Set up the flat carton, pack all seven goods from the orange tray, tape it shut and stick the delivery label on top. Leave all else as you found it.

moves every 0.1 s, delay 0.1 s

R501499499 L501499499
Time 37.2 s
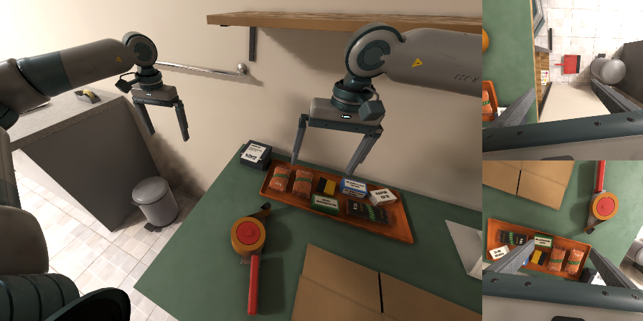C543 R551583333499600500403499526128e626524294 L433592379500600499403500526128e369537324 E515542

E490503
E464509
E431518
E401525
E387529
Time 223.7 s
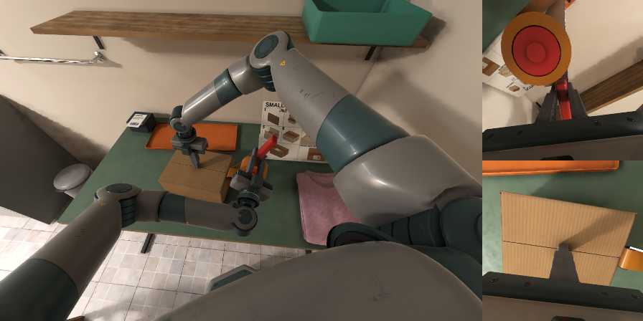C552 R448662366499600500598500478000e518546358 L514623358522500598413455519022e417610296 E478552

L485489502500500498500
L483497503500500497500
L482502503500500497500
L478502504500500497500
R501501499 L473502505499500497500
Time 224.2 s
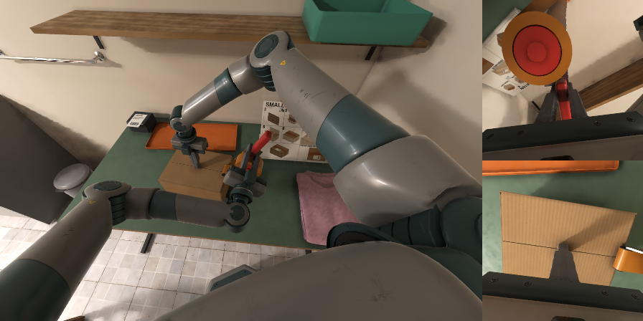C552 R448662366500600500598500478000e518546358 L510620359522500598412456519022e412608296 E478552

R502498502 L477501504499500496500
R504494507499500500500e509507503
R510492518494500501500e522520507 Le493501496
R517492528487500503500e530531509
R523494535482500504500e530536507 Le500502499
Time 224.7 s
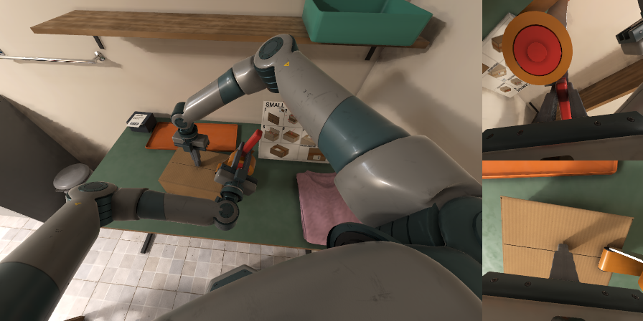C552 R450660369499600497598500478000e521548359 L502620361522499598412457519022e405606295 E478552

R523496536481500505500e521535504 L497501500499499496500
R517501526485500504500 L479496504498500491500
R509508513 L458490508496500484500
R503509503 L439487511495500480500
L430486513495500477500e436485470
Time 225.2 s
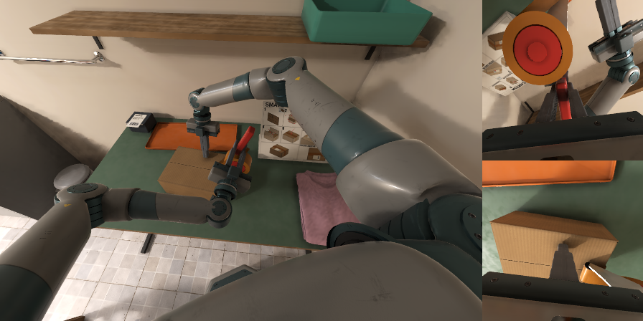C553 R456661380494597476598500478000e529560360 L495618362521499598409464520022e399605293 E478552

L427488513495500477500
L428490515494500478500
L428493515494500478500
L428495515494499477500
L428497514494499477500
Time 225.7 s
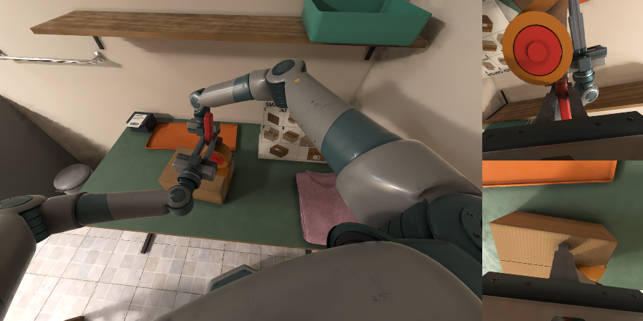C552 R457661381494597476598500478000e529561361 L467613368522499598403493522022e375598281 E478552

L428500514494499477500
L428503515494500478500
L428505515494500478500e466491457
L428508515494500479500e471493459
L428510515494499479500e476496461
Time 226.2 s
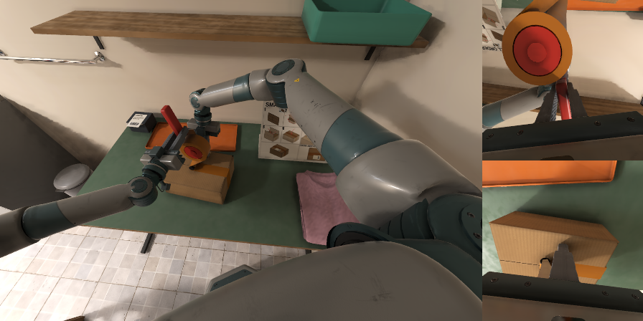C552 R457661381495597476598500478000e529561361 L440611375522499598406526521022e358594263 E478552

L428512514494499479500
L428514514494499480500
L429516514495499480500
L430517515495500480500
L431519515495500480500
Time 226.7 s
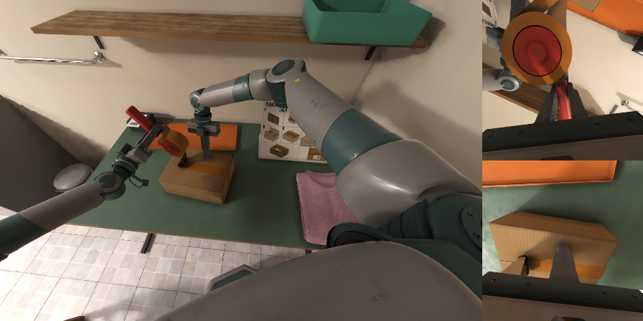C552 R457661381495597476598500478000e530561361 L412615380522499598419555519022e351595248 E478552

L433520514494500480500
L442519511495499483500
L453516508495498486500e513527489
L463513507496498488500
L467512507497498489500
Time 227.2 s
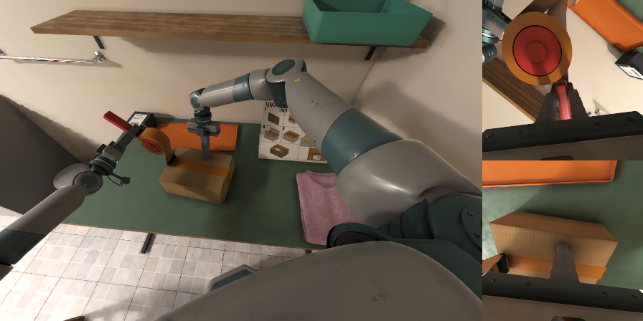C552 R457661381495597476598500478000e530561361 L391621385522499597434574516022e354606238 E478552

L466516508497499488500
L465523507496499487500
L471529505496500487500
L481529503497500488500
L497523500498500491500
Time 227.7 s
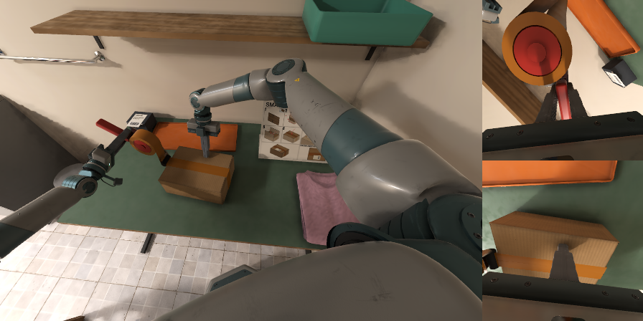C552 R457661380495597476598500478000e530561361 L376631388521500598449585511022e352599243 E478552

L508518498
L512517497
L510521497
L509524498
L510521498500500499500
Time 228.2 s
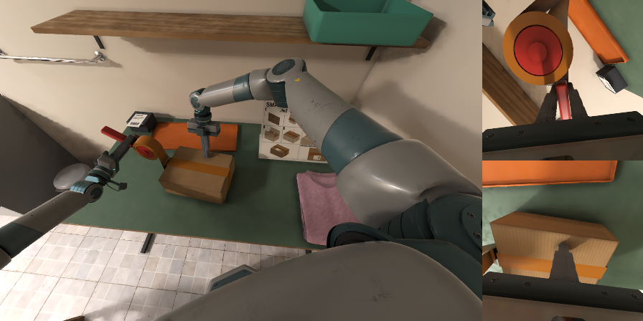C552 R457661380495597476598500478000e530560361 L377640388521500598451587511022e354602245 E478552

L517505497501500505500
L525489495503500512500
L530476493504501517500
L533473492504501519500
L536473492505501520500
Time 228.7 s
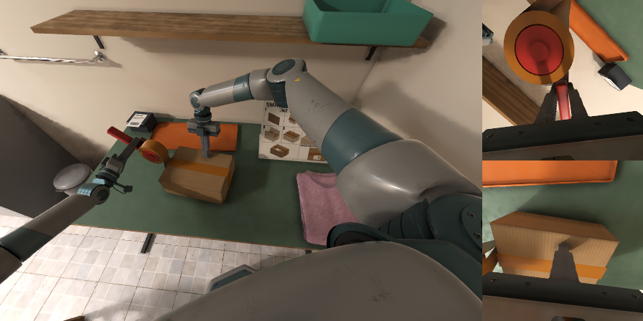C552 R457661380495597476598500478000e530560361 L382641387520500598440579513023e357607243 E478552

L536475492505501520500
L533479493505501517500
L530482494505501513500
L528486493504501511500
L522489494502501508500e544544492
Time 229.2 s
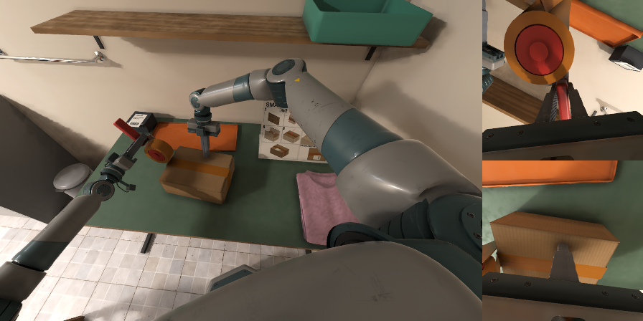C552 R457661381495597476598500478000e530561361 L393632385521500598419556517023e365621235 E478552

L510494497e517517498
L496498500500500498500e479477507
L486500503499500496500e454449514
L478500503499500496500e451441517
L476499502498500497500
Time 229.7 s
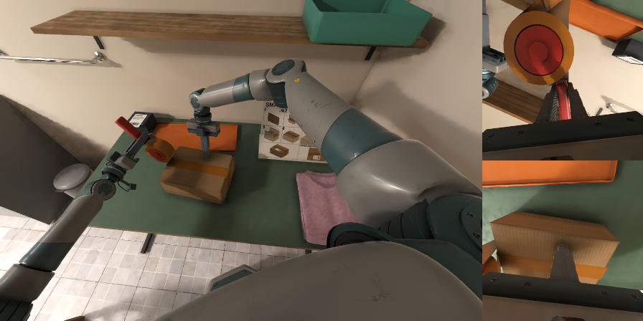C552 R457661381494597476598500478000e530561361 L394631385521499598417552519022e368625235 E478552

L483498500
hold
hold
hold
hold
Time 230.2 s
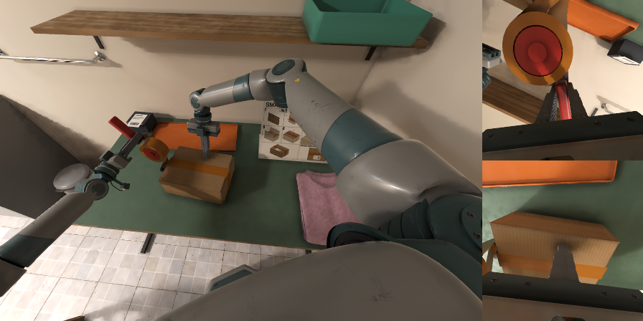C552 R457661380495597476598500478000e530561361 L388631385521500598418554518022e358612237 E478552

L502497500500500499500
hold
R501500498 L502497500501501500500
R501495499 L500497500502505505500
R501488498 L498496499503510510500
R501480496501499500500 L498494498504515514500
R502474492502497500500 L497495496504517516500
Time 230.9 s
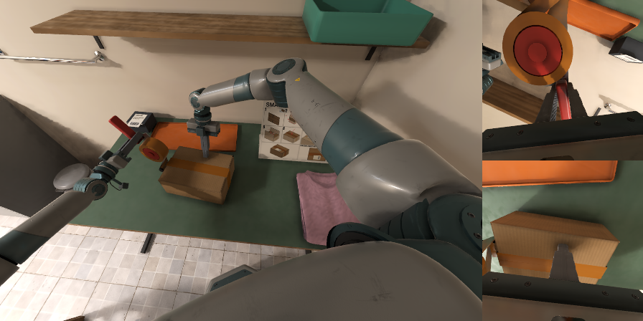C553 R457660380495597476598500478000e530560361 L388631386525499597416550522022e355605240 E478552

R502471490503496500500 L498496494504518517500
R502471488503496500500e502477502 L498498494504518518500
R502474484503496500500 L499499493504518518500
R501479480503496500500 L499501494505519519500
R501483476503496500500 L500502493505519518500
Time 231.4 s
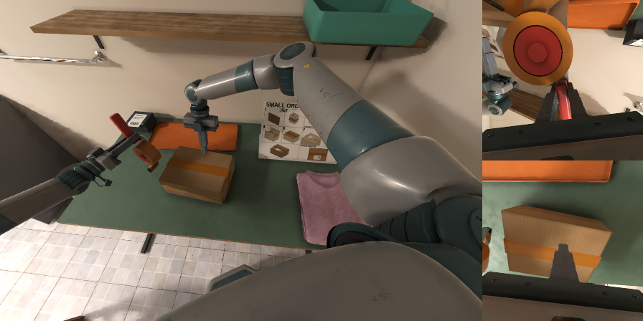C553 R457650377496598479599501483000e534551362 L387630384548502588415528545022e349586250 E478552

R501485473503495500500 L500503492505519518500
R502488471503496500500 L501504491505518518500
R502490470503496499500 L501505491505518519500
R501493469503496500500e497489499 L501506490505518518500
R501495468502496500500e495490499 L501507489505518518500
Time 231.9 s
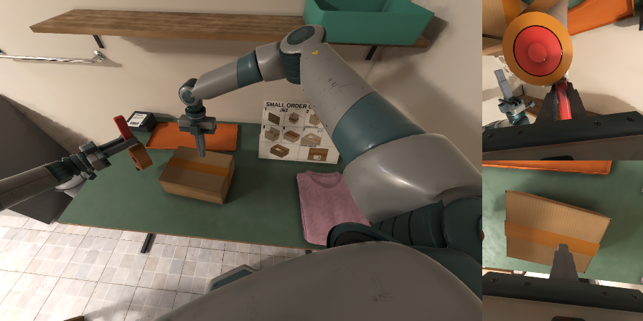C553 R457644368497599484599501488000e536543362 L387631381566510575425506565022e351577260 E478552

R501496468502497500500e494489498 L501508488505518518500
R501497468502497500500 L501509488505518519500
R501499468502497500500 L501510487505518519500
R501499468502497500500 L500511487505518519500
R502500468502497500500 L500512486505518518500
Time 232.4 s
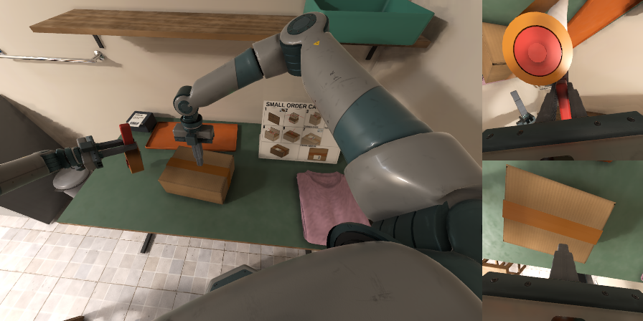C553 R457643354498599487600501493000e535538361 L386636376579526556447482583022e355574268 E478552

R502500467502497500500 L500513486504518518500
R501501468502497500500e487494497 L500514485504518518500
R501501468502497500500e487495497 L500514485505518519500
R501501468502497500500e487495497 L499515484505519519500
R501501468502497500500e487498497 L499516484505519519500
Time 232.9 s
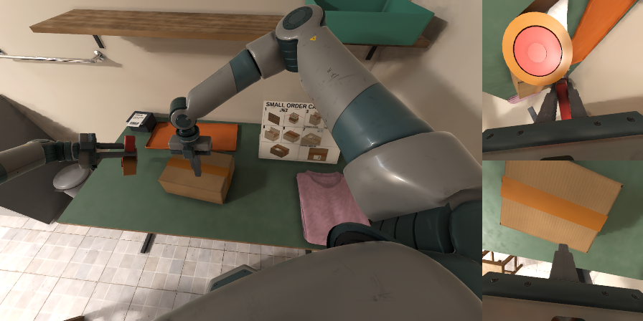C553 R457644342498600491600501497000e531535360 L386642371582543538476466591022e360572276 E478552

R501501468502497500500e484499496 L499517484504519518500
R501501468502497500500e485497496 L499518484504519518500
R501501468 L498518484505519519500e510497511
R501501468502497500500 L497519484505518519500
R501501468502497500500 L497519484505518519500
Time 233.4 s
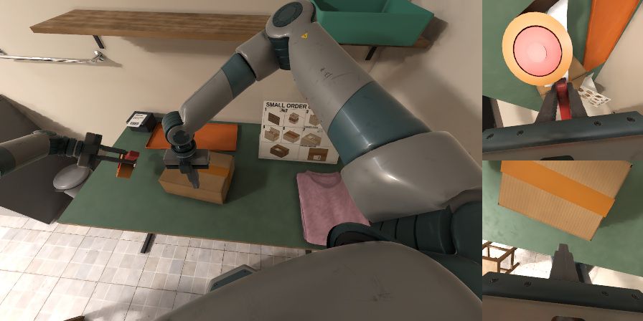C553 R457645329499600493600501501000e526533358 L385650365577561520509459591022e364570281 E478552

R501501467502497500500 L497520484505518519500e504495507
R501500468502497500500 L497520484505519519500e504493506
R501500468502497500500 L496520485505519519500e503494505
R501499469502497500500 L496520485505519519500e501497504
R501498468502497500500 L495520486505519518500e502497503
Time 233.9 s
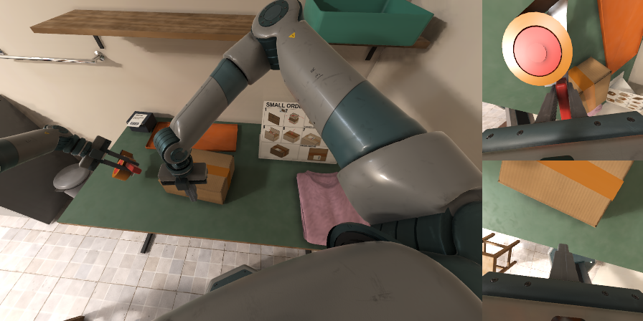C553 R456645317499600497600501505000e518532356 L383659360562578507542460581022e364566282 E478552

R501497468502497500500 L495520488505519518500e504494504
R501497469502497500500 L495520488505519518500e503496504
R502497477 L495521489505519519500e502497502
R502498486501498500500 L495520490505519519500e502498502
R502499494 L494520492506519519500e502499503
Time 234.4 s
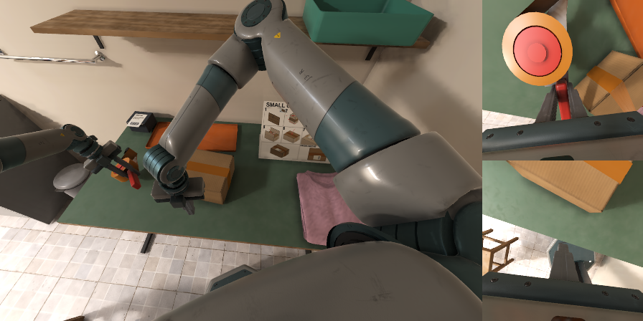C553 R456645306500600499600501509000e510531352 L381669355542591498570469564022e364564283 E478552

L495520493506519518500e503500504
L495520494506519518500e502505502
L495518495506518517500e503504504
L497512497504514513500e504503503
Le504504504
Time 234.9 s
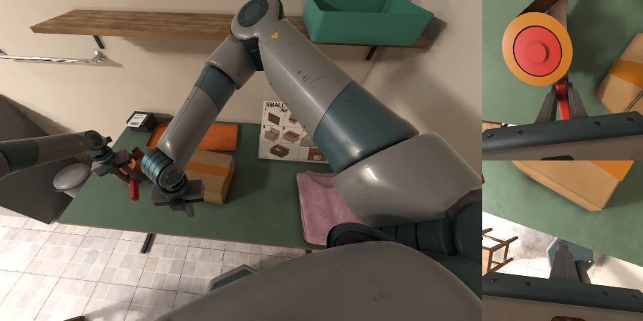C553 R456645304500600500599500511000e509531352 L378678352518598496590485541022e364563283 E478552

hold
L501499499501501502500
L501498499502500502500
hold
hold
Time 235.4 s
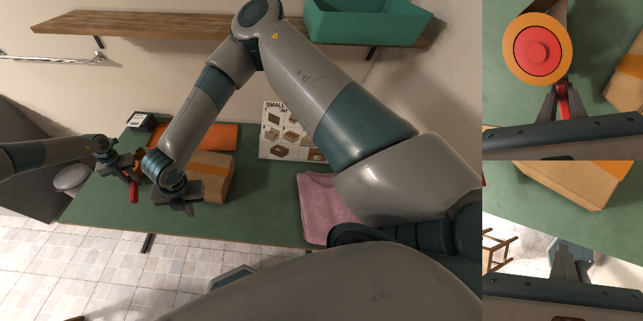C553 R456645304500600500599500511000e509531352 L377680352511599497593491534022e365564283 E478552

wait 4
R502499499
hold
hold
L499504499503506506500e502508503
L498510499504511511500e504509504
L499515499504511511500
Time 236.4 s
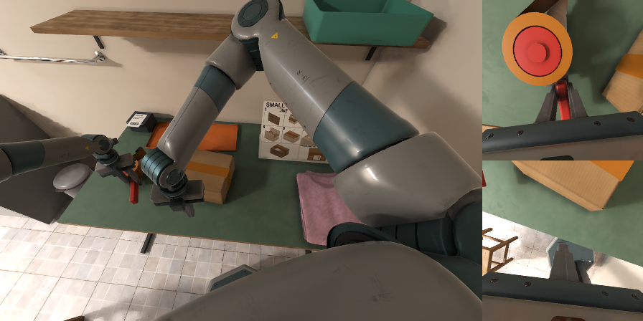C553 R456645304500600500599500511000e509531352 L377680352509600498594492533022e364564283 E478552

L500515500
L500516500
L500515500
L501511500
L501505500500500500538
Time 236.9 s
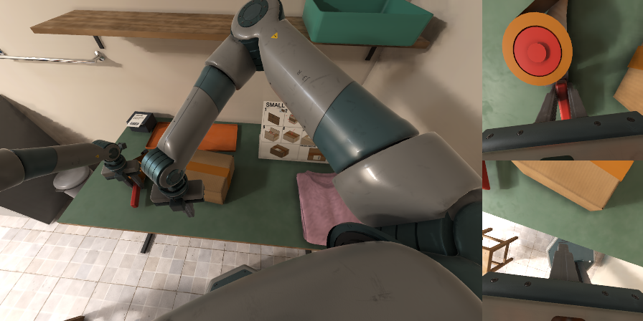C553 R456645304500600500599500511000e509531352 L376688351500600500597500524022e366568284 E478552

hold
L501500499
hold
L502497499
L502482499
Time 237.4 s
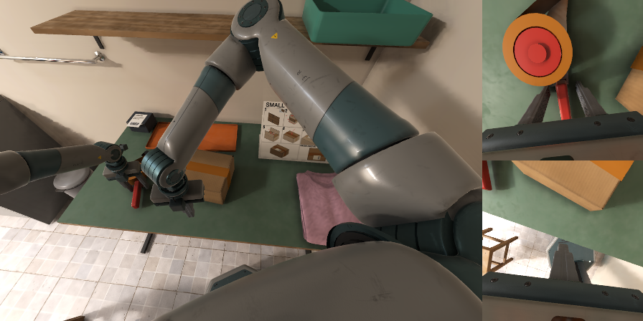C552 R456645304500600500599500511000e509531352 L376689352500600499597500524060e367570285 E478552

L501465499
L501451499
L501447499501499500500
L501453500505494497500
L500461501509489494500
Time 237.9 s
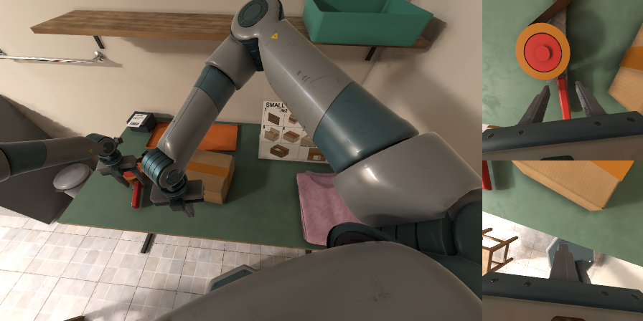C552 R456645304500600500599500511000e509531352 L376677352500600500597500524060e363561282 E478552

L497470501513485491500
L494476502515483489476e473489464
L489480501516482489500
L486484501516482489500
L482487500516482489500
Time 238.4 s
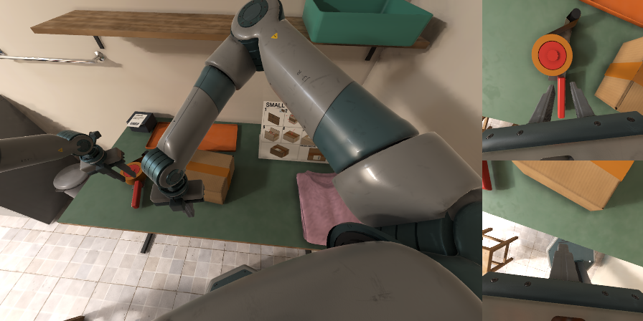C552 R456645304500600500599500511000e509531352 L374665353509598517590484541036e353553270 E478552

L479490500516483489500
L475493499516483489500
L472496498516483490500
L468499498516482490500
L466500498516482490500
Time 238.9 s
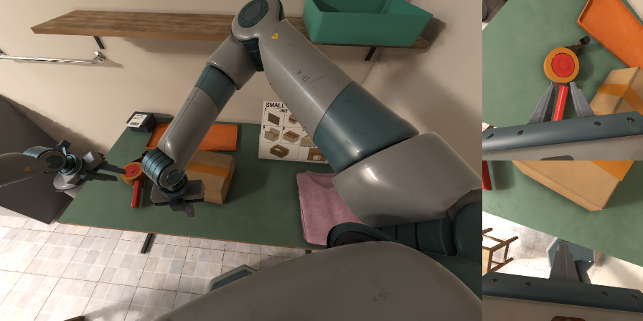C552 R456645304500600500599500511000e509531352 L365662353516590541574462555036e344556253 E478552

L465502497516482489500
L463503497516482490500
L461505496517482490500
L460505496517482490500
L458506495516482490500
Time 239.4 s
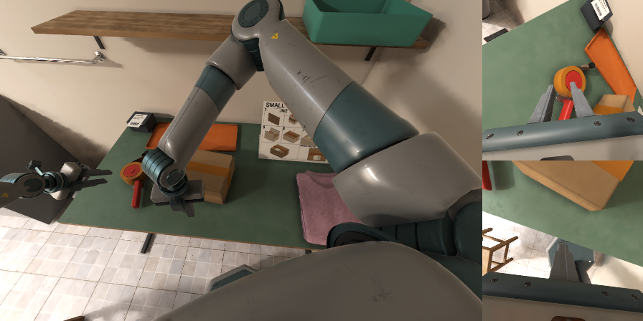C552 R456645305500600500599500511000e509531353 L351664353515576563553440560036e340564239 E478552

L457506495516482490500e503549464
L458506494516482491500e507553465
L459506494515483491500e511556467
L460505494515483492500e515558471
L459504494515483491500e520560473
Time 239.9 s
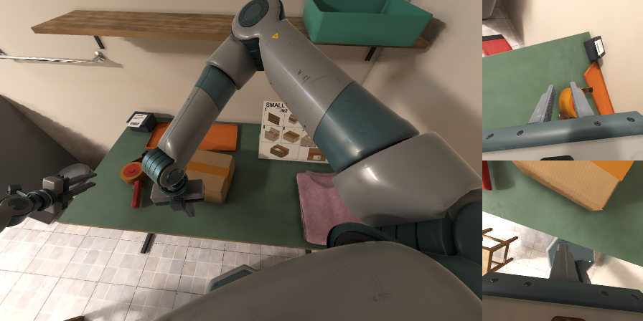C552 R457645305500600500599500511000e509531353 L334667351507559580529422555036e341582225 E478552

L459503494516482491500
L459503493516482490500
L460502493516481490500
L461500492516481490500
L468499493514484492500
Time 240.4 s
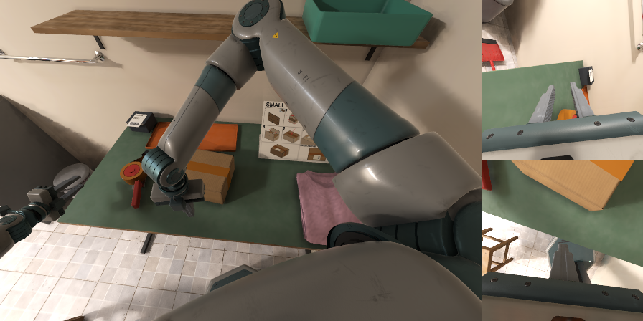C552 R457644305500600500599500511000e509531353 L318668349494541591506409542036e349604215 E478552

L480499495
hold
hold
hold
hold
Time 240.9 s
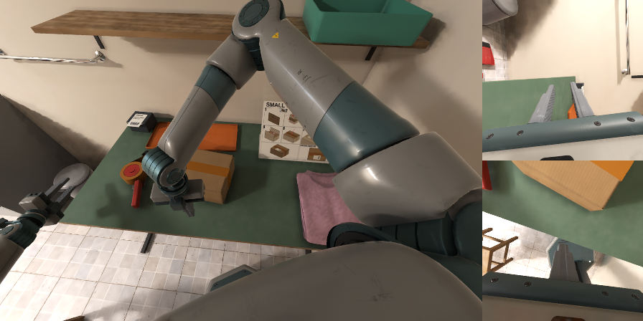C552 R457644305500600500599500511000e509531353 L309669347484531594494405531036e357616214 E478552

hold
hold
L502497500
L503497500
hold
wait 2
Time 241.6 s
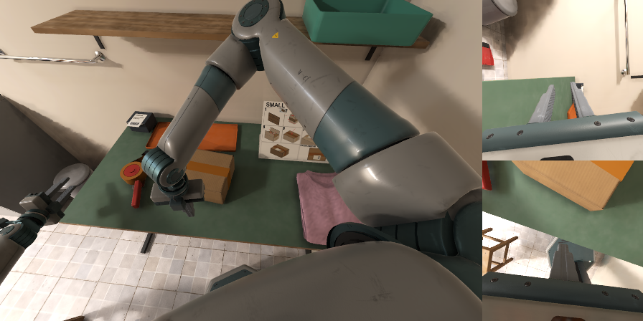C552 R456644305500600500599500511000e509531353 L309668348483531594494405530036e357616214 E478552

B501500499
B507503491
B518507478
B531510464
B540513453
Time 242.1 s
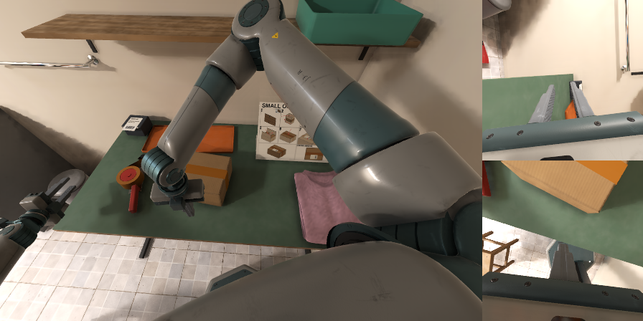C552 R456644306499600500599501511000e507531354 L309668349483530594495405530036e357616213 E478552

B547515445
B549515442
B548514444
B542513449
L503495497 B534511458
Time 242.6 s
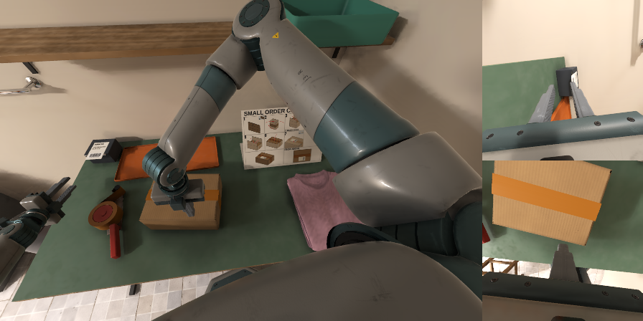C553 R457645305500600499599500511000e509531350 L310669348483531594494405531036e360616209 E478552

B523508471
B511504486
hold
hold
hold
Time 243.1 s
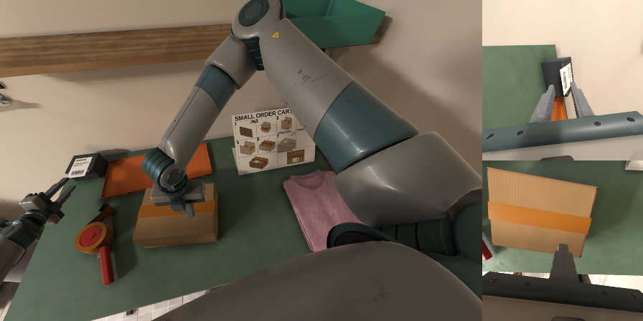C553 R457644304500600499599500511000e510530351 L310669347483531594494405531036e358615212 E478552

hold
hold
hold
hold
hold
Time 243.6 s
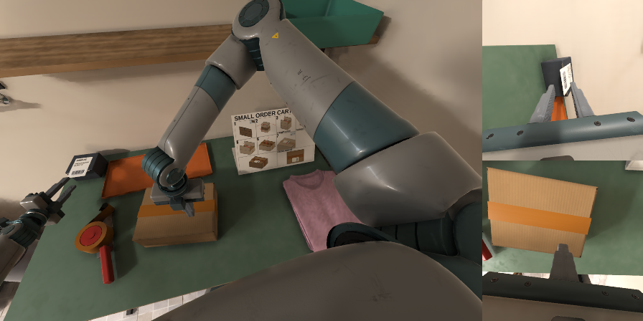C552 R457645305500600500599500510000e510531352 L310669348483531594494405530036e357616214 E478552

hold
hold
hold
L500505511
R501500500 L498511521
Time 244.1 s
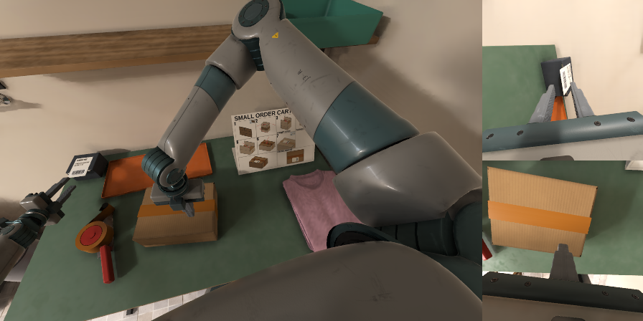C552 R456644305500600500599500511000e509531353 L309669348483531594494405530036e357616214 E478552

L497510529
R501500501500501500500 L497506529
L497501522
L499499513
L500498506
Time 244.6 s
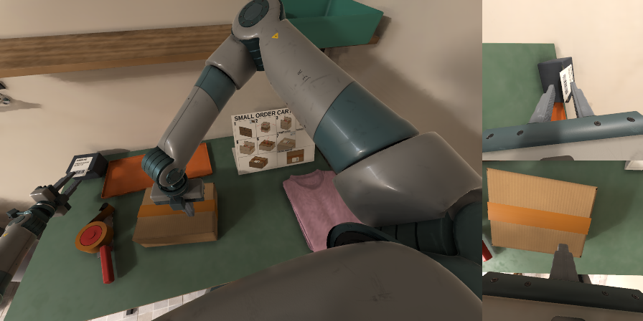C552 R456645305500600500600500510000e509531352 L308672358484531594494405530036e360618226 E478552

hold
hold
hold
hold
L501498499500499501464
hold
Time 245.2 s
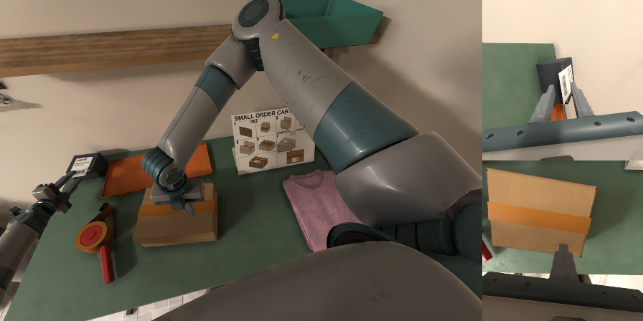C552 R456645305500600500600500510000e509531353 L308672359483531594494405530036e361618229 E478552

hold
L501498499500500500500
hold
L501503499
L502503496
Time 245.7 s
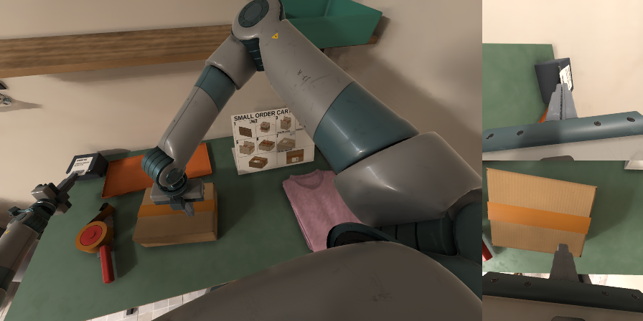C552 R456645305500600500600500510000e509531353 L307671359483530594495405529001e361618229 E478552

R501500499 L503503491
L504501484
L506499476
L506489469
L506474468
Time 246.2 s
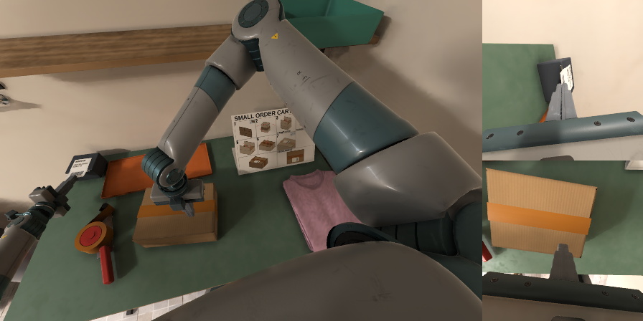C553 R456645305500600500600500510000e509531352 L308670355483530594495405529000e360618224 E478552

L510464466499504499500
L517455463501512497500
L526453461502519496500
L535453460503523496500
L543455462504525496500
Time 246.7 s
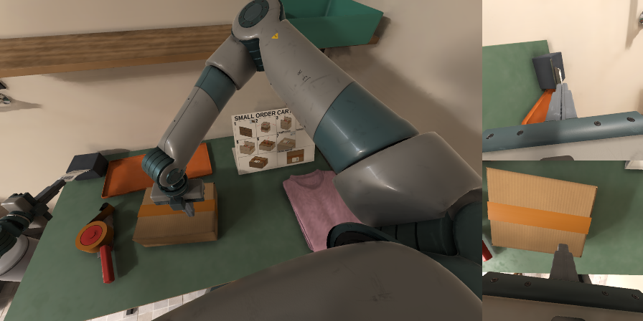C552 R456645305500600500600500510000e509531353 L314656341494530595495405530000e352608206 E478552

L550459464504526496500
L557463468504526496500
L562466471504526497500
L567471473505526497500
L571474475505526498500
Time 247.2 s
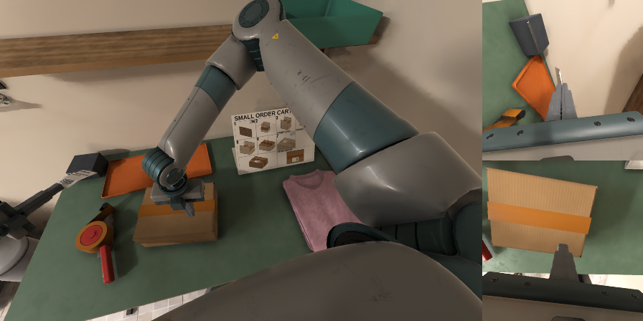C552 R456645305500600500600500510000e509531353 L334642329527525593500403526000e348597192 E478552

L574480477505527498500
L576483478504527499500
L578488480504526500500
L578491481504526501500
L579496482503526501500
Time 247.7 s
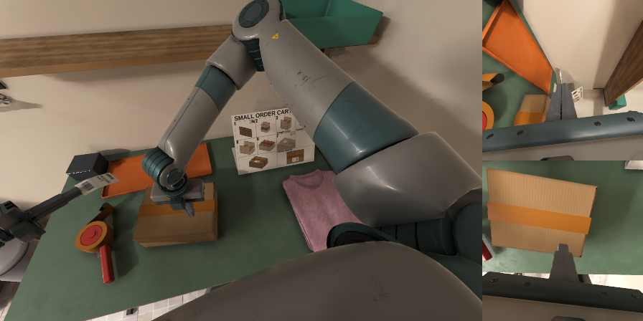C552 R456645305500600500600500510000e509531353 L363635320558520579507402519000e347595189 E478552

L579499482502526502500
L578502482502526502500
L577505482502526503500
L575508482501526503500
L573510481501526504500
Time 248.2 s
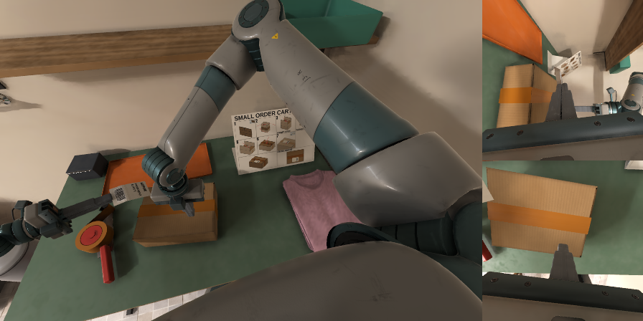C552 R456645305500600500600500510000e509531353 L393636314581520555515402513000e348598194 E478552

L571511481500525504500
L569511480500525505500
L566511479499525505500
L563511478499525505500
L551509481499521504500
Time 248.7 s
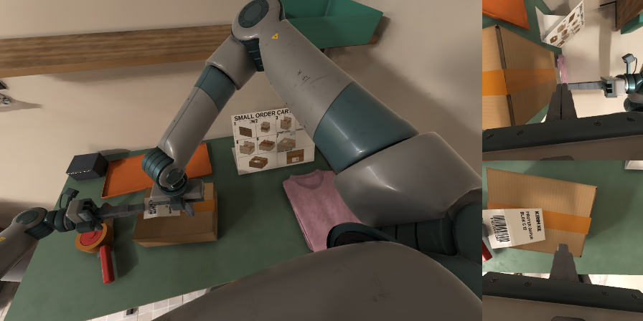C552 R456645305500600500600500510000e509531353 L421640306594524525524403506000e350605205 E478552

L533505487
hold
L505500497500503501500
R501499499
hold
